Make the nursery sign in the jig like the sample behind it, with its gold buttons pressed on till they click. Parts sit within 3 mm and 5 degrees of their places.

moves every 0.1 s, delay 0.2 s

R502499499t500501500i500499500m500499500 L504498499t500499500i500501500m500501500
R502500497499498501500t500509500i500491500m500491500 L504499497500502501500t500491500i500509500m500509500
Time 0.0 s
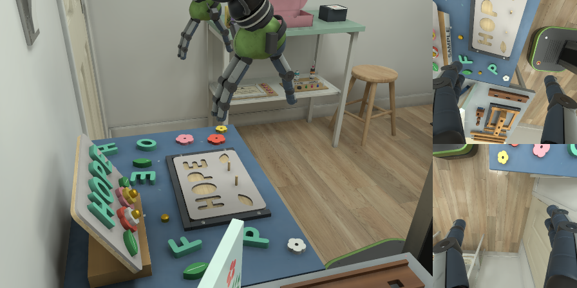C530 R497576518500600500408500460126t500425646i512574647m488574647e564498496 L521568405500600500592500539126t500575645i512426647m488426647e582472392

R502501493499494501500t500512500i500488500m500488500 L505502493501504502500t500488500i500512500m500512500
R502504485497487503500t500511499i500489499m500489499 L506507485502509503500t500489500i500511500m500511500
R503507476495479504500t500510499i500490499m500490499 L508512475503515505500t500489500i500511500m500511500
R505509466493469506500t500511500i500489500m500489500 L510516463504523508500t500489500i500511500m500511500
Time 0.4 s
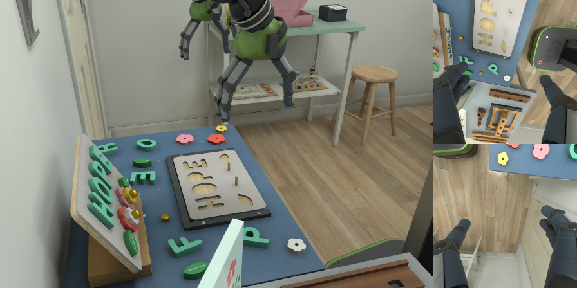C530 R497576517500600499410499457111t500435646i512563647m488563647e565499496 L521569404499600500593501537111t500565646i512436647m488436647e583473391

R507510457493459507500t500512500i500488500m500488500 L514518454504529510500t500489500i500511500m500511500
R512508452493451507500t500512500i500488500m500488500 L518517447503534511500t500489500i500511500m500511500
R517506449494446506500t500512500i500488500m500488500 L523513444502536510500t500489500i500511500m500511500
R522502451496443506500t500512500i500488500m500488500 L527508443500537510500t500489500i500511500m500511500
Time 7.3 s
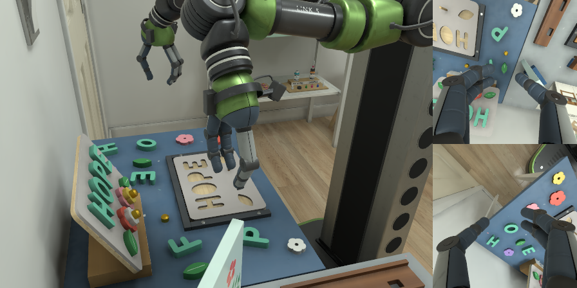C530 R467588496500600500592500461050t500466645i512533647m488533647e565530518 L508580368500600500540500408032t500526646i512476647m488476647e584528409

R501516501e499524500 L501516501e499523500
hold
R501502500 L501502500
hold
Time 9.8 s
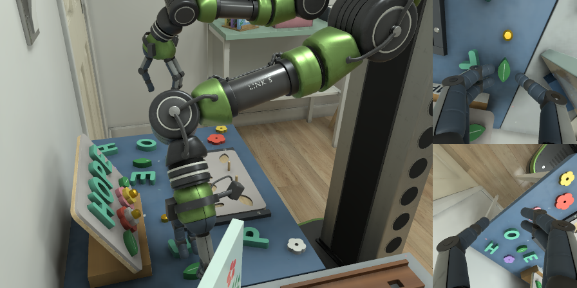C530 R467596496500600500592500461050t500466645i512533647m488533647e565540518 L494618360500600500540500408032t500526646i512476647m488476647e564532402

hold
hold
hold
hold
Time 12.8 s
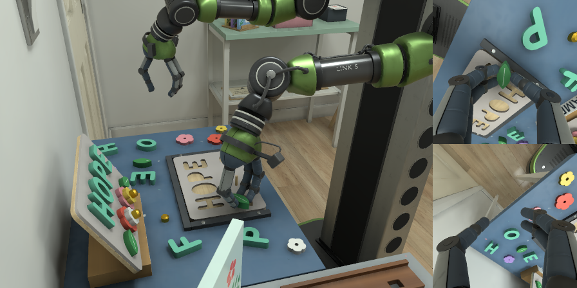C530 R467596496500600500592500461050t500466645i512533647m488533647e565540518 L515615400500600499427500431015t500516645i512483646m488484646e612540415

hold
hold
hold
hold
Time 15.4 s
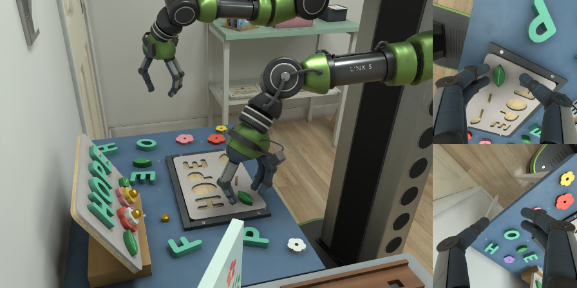C530 R467596496500600500592500461050t500466645i512533647m488533647e564540518 L518615401501600500417501444048t500533645i512467646m488468646e616539415

L501501452
L502506465499501501500
L501506480
hold
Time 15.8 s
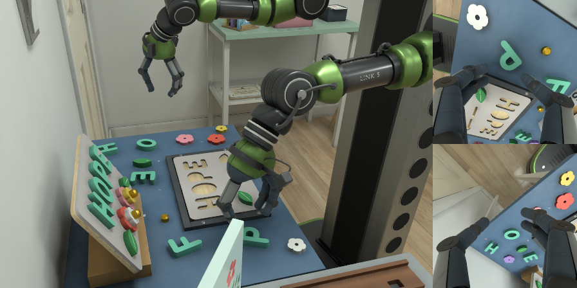C530 R467596496500600500592500461050t500466645i512533647m488533647e564540518 L518614384500600501416501445051t500535645i512466646m488467646e614540418

hold
hold
hold
L500507501500499500500
L500514502
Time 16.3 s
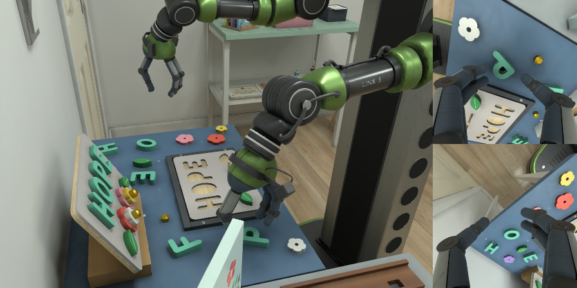C530 R467596496500600500592500461050t500466645i512533647m488533647e565540518 L518615380500600500416500446051t500535645i512466646m488466646e612540418

L500518502
L500517502
L501512501
hold
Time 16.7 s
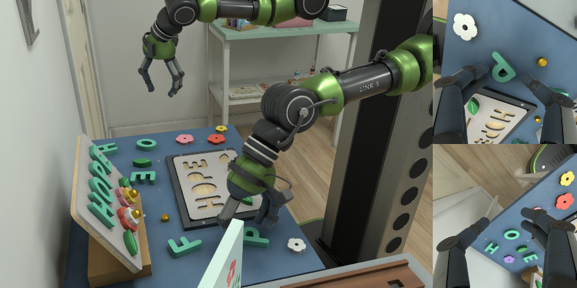C530 R467596496500600500592500461050t500466645i512533647m488533647e564540518 L517619380500600500416500445051t500535645i512466646m488466646e611540418

L501502500
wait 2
Lt500496500i500505500m500505500
hold
Lt500496500i500505500
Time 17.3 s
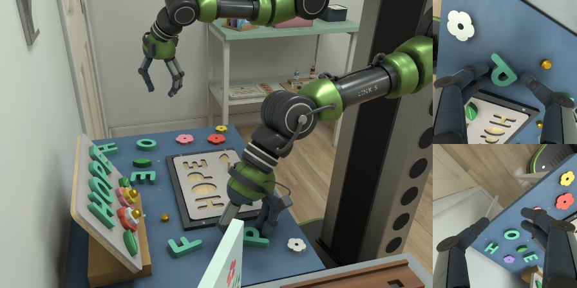C530 R467596496500600500592500461050t500466645i512533647m488533647e564540518 L518622380500600500416500445051t500535645i512466646m488466646e610540418

Lt500496500i500505500m500505500
Lt500496500i500505500m500505500
Lt500496500i500505500m500505500
Lt500496500i500505500m500505500
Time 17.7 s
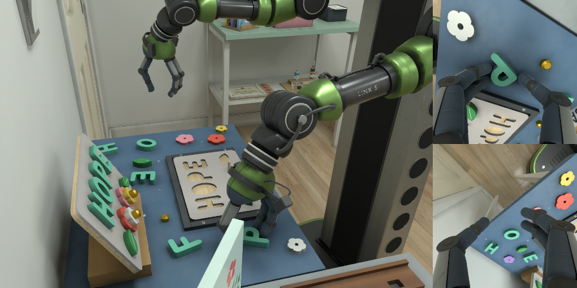C530 R467596496500600500592500461050t500466645i512533647m488533647e564540518 L517622380500600500416500445041t500530645i512472647m488472646e610540418

Lt500500501i500501500m500501500
Lt500495499i500503499m500503499
Lt500490497i500507498m500507498
Lt500486495i500509497m500509497
Lt500488496i500509497m500509497
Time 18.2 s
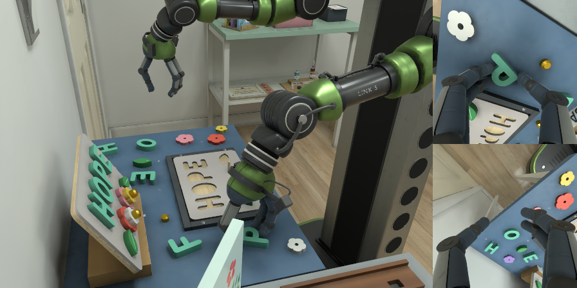C530 R467596496500600500592500461050t500466645i512533647m488533647e564540518 L517622380500600500416500445035t500528646i512475647m488475647e610540418

L498494504500499500500t500488497i500511497m500511497
L494484511500497500500
L487480524500494500500
L479484539500490500500
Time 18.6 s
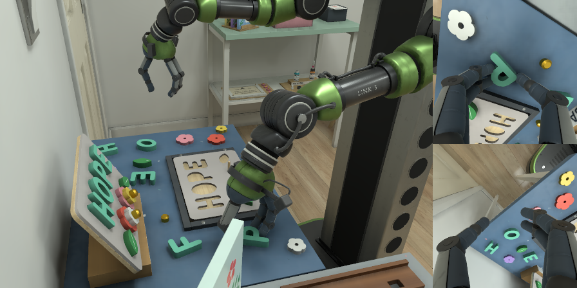C530 R467596496500600500592500461050t500466645i512533647m488533647e564540518 L517621381500600500417500445033t500526645i512475646m488475646e610540418

L471491551500487500500t500490497i500513497m500506499
L467495558500485500500t500490497i500514496m500502500
L466497560500484500500i500515496
L466497561500484500500
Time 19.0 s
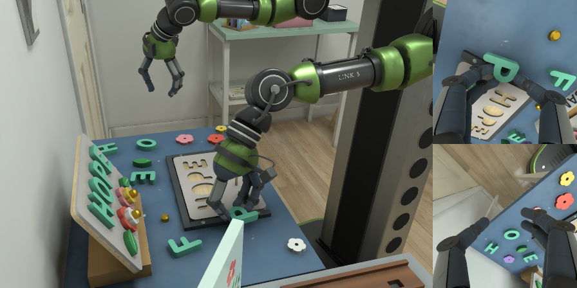C530 R467596496500600500592500461050t500466645i512533647m488533647e564540518 L510617394500600500423500436025t500522644i512476646m488484644e608540416

L466497561501484500500
L466497561501484500500t500492498
L470499554501485500500t500493499i500513497m500499501
L476504544500488500500t500494499m500498501
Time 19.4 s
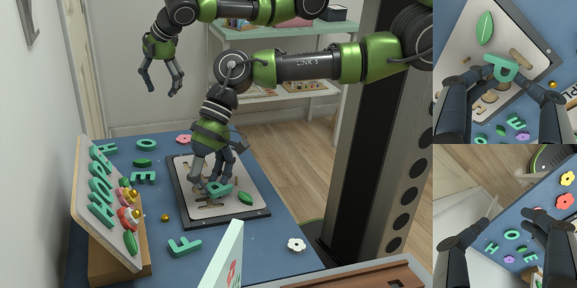C530 R467596496500600500592500461050t500466645i512533647m488533647e564540518 L499616413500600500436500423025t500522644i512476647m488484645e596540415

L484507529500492500500t500493498
Lt500493498i500511497m500502499
hold
L501500501
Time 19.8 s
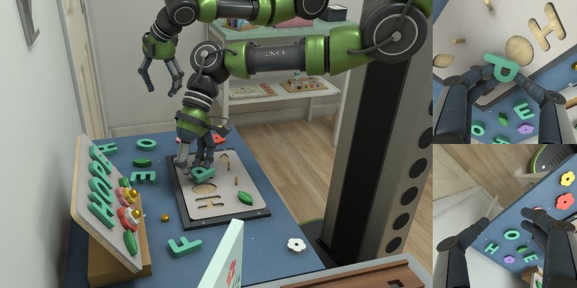C530 R467596496500600500592500461050t500466645i512533647m488533647e565540518 L491617427501600499446500416026t500522645i512476647m488483645e582538420

hold
hold
L500499501500509501500
L500499503500519500500
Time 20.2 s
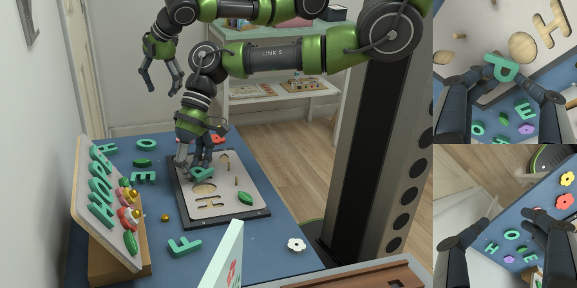C530 R467596496500600500592500461050t500466645i512533647m488533647e565540518 L491618428500600500447500415025t500522645i512476647m488484645e580538421

L500499505500530500500
L501499505500535500500
L500498505500534501500
L501499504500529501500
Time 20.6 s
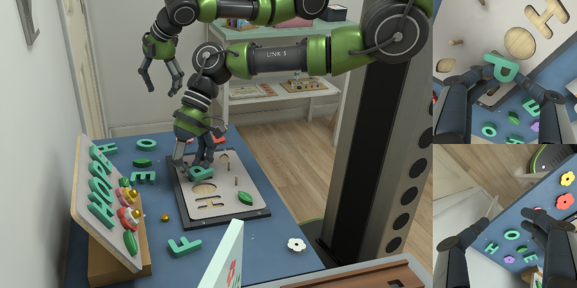C530 R467596496500600500592500461050t500466645i512533647m488533647e565540518 L491617429501600500430500429025t500522645i512476647m488484645e582539420

L500499503500519501500
hold
L500499500
hold
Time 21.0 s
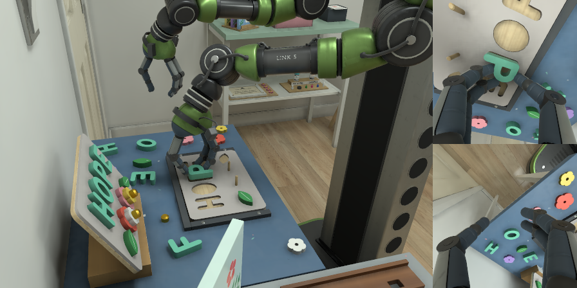C530 R467596496500600500592500461050t500466645i512533647m488533647e565540518 L491617431500600499412500453025t500522645i512476647m488484645e587539418

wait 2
L501500500
L502501500
L502503500
L501504500t500494498i500512496
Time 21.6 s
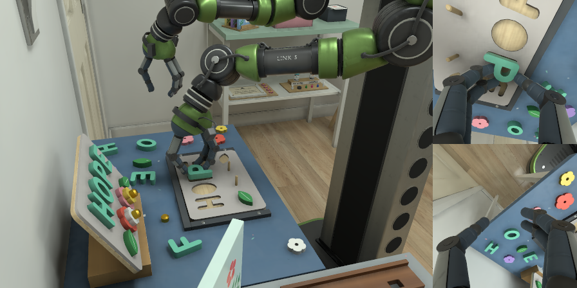C530 R467596496500600500592500461050t500466645i512533647m488533647e565540518 L490617430500600500411500454025t500522645i512476647m488484645e587539418

L501505500
L501505500
L501504500
hold
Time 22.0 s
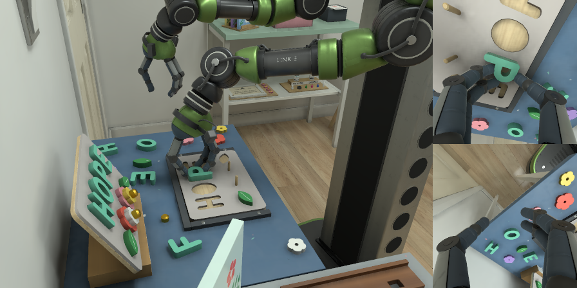C530 R467596496500600500592500461050t500466645i512533647m488533647e565540518 L491619431500600500411500454025t500523645i512477647m488484645e587539418

hold
L501500500t500495499i500509498m500499501
hold
Lt500494499
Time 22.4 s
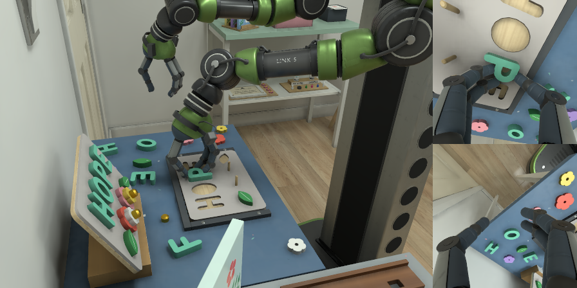C530 R467596496500600500592500461050t500466645i512533647m488533647e565540518 L491620431500600500411500454025t500523645i512477646m488485644e587539418

Rt500498501i500502501m500502501 Li500510497m500501499
Rt500488503i500512503m500512503 Lt500493498m500502499
Rt500478503i500526503m500526503
Rt500466499i500530500m500530500
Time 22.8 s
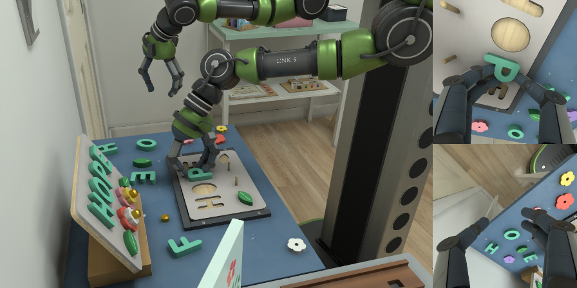C530 R467596496500600500592500461053t500464646i512535647m488535647e565540518 L491620431500600500411500454026t500524645i512477646m488484645e587539418

Rt500473498i500527497m500527497
Rt500483497i500517496m500517496
Rt500492498i500509498m500509498
hold
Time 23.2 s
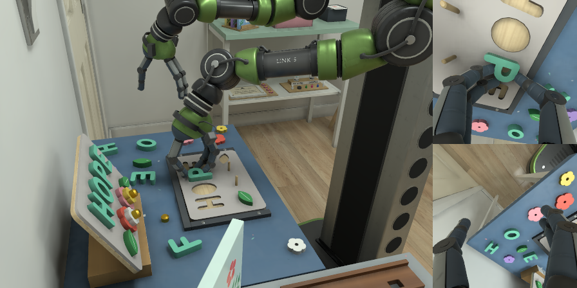C530 R467596496500600500592500461121t500430647i512568648m488568648e565540518 L491620431500600500411500454025t500523645i512477646m488485645e587539418

hold
Rt500509500i500491500m500491500 Lt500496499i500505499
Rt500512500i500488500m500488500 Lt500501500i500501500
Rt500511500i500489500m500489500 L501499500t500502500i500499500m500498500
Rt500510499i500490499m500490499 Lt500503500i500497500m500497500
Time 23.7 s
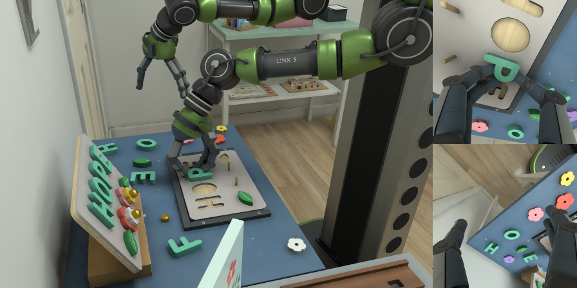C530 R467596496500600500592500461120t500431646i512568647m488568647e565540518 L491620431500600500411500454026t500524645i512477646m488485645e587539418

Rt500511500i500489500m500489500 Lt500503500i500496500m500495500
Rt500511500i500489500m500489500 Lt500506500i500492500m500489501
Rt500512500i500488500m500488500 Li500494500m500489501
Rt500511496i500489496m500489496 Lm500491501
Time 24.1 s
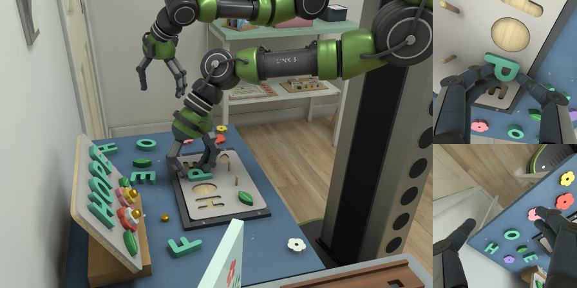C530 R467596496500600500592500461092t500445646i512554647m488554647e565540518 L491619431500600500411500454033t500527645i512473646m488481645e587539418

Rt500511491i500489491m500489491 Lm500494501
Rt500511488i500489489m500489489
Rt500506499i500496499m500496499
Rt500502497i500499497m500499497
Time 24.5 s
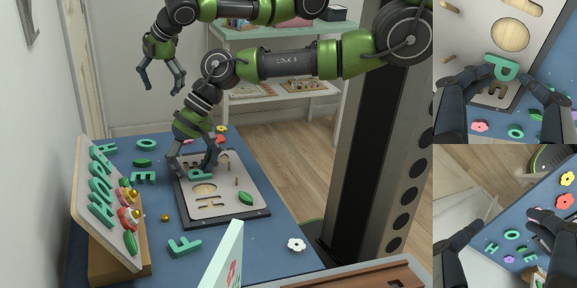C530 R467596496500600500592500461062t500460640i512539641m488539641e565540518 L491619431500600500411500454045t500532645i512468646m488470646e587539418

Rt500503499i500498499m500498499 Li500501500
Rt500511495i500492497m500492497
Rt500501498i500500499m500500499
Rt500504498i500497498m500497498
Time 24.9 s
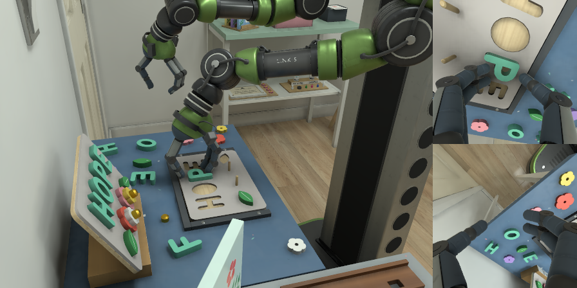C530 R467596496500600500592500461048t500468635i512533637m488533637e565540518 L491619431500600500411500454045t500532645i512469646m488469646e587539418

Rt500496497i500502496m500502496
Rt500500499i500500499m500500499
Rt500496499i500502498m500502498
Rt500498499
Rt500498499
hold
L501498500
L501496500
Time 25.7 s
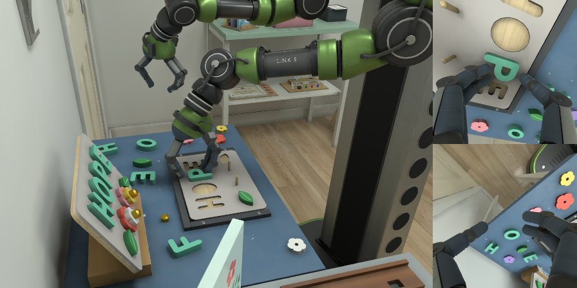C530 R467596496500600500592500461050t500466631i512533633m488533633e565540518 L491619431500600500411500454045t500532645i512469646m488469646e587539418

R505505495 L502488498
R512514486 L505476495500499500500
R521525476 L512469486500496500500
R528534467 L523468472500493500500
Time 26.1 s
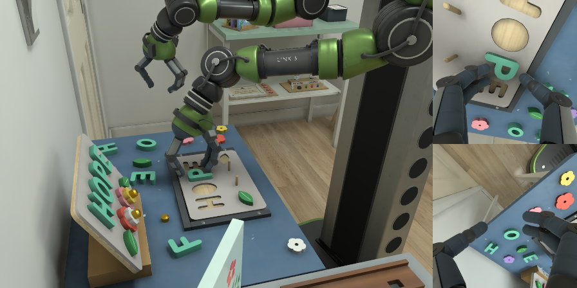C530 R467597495500600500592500461051t500466631i512533633m488533633e565540518 L491618430500600499411500454045t500532645i512469646m488469646e587539418

R533540463 L534473460500490500500
R535542460500499500500 L539476453500489500500
R532540464 L541479450500488500500
R524536472 L541480449500488499500
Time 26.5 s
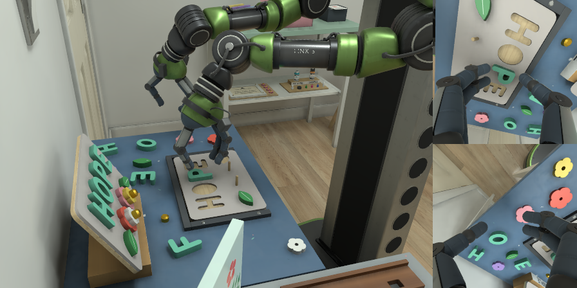C530 R475608485500600500592500461051t500466631i512533633m488533633e566540521 L498608421500600500415499447045t500532645i512469646m488469646e596540416

R515528483 L540481448500487499500
R508517491 L539481448500487500500
R504507497 L536484446499487500500
L534486443499487500500
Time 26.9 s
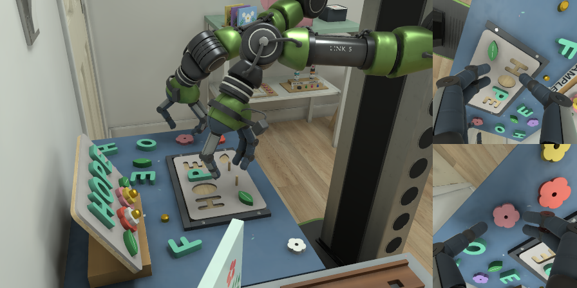C530 R483619476500600500592501462051t500466631i512533633m488533633e564540521 L511601404500600501423500436045t500532645i512469646m488469646e609540414

L529490440499487500500
L526493438499487500500
L522496437500487500500
L520498436500487499500
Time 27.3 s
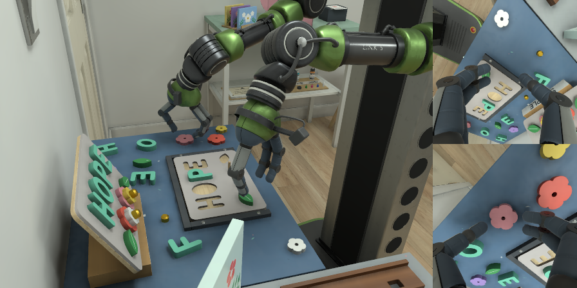C530 R483620475500600500592500462051t500466631i512533633m488533633e564540521 L521597385500600501434500425045t500532645i512469646m488469646e617539418

L518500435499487499500
L517500434499487500500
L516500440499488500500
L514499449499490500500
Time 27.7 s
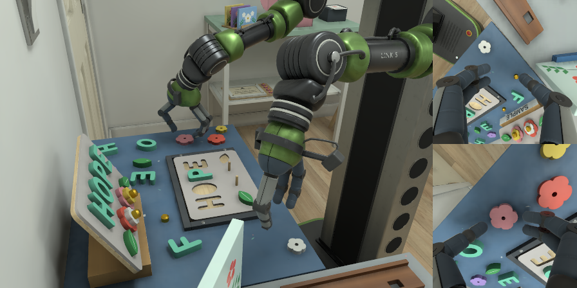C530 R483620475500600500592500462051t500466631i512533633m488533633e564540521 L527596364500600501445501416045t500532645i512469646m488469646e613540421

L511499464499493500500
L507499480
hold
hold
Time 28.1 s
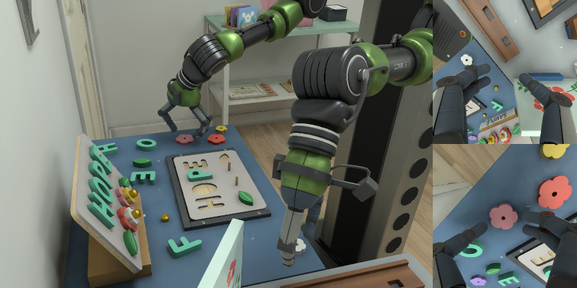C530 R483620475500600500592500462051t500466631i512533633m488533633e564540521 L531597348500600501455501411045t500532645i512469646m488469646e606540418

hold
hold
R499507501
R498514501
R498519501
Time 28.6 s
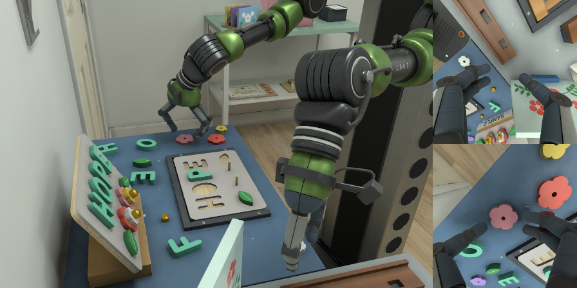C530 R483620475500600500592500462051t500466631i512533633m488533633e564540521 L531596347500600500455500411045t500532645i512469646m488469646e605540418

R499518500
hold
R500506500
hold
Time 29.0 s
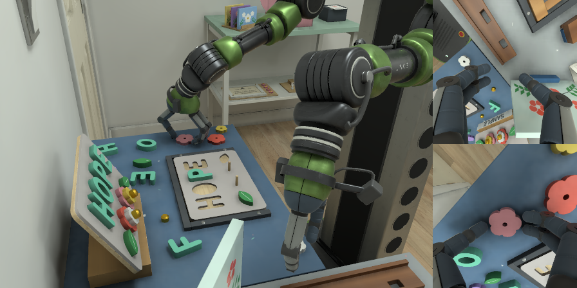C530 R483626476500600500592500462050t500466631i512533633m488533633e562540520 L531596347500600500455500411045t500532645i512469646m488469646e605540418

R501503501
R501503501500500499500
Rt500499501
hold
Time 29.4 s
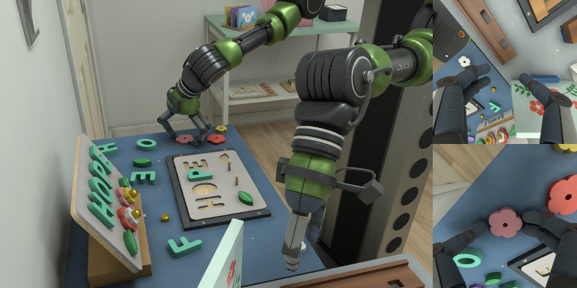C530 R482626475499600500592501462050t500466631i512533632m488533632e562540519 L531596347500600500455500411045t500532645i512469646m488469646e605540418

hold
Rt500505499i500495498m500495498
hold
hold
Rt500505500i500495500m500495500
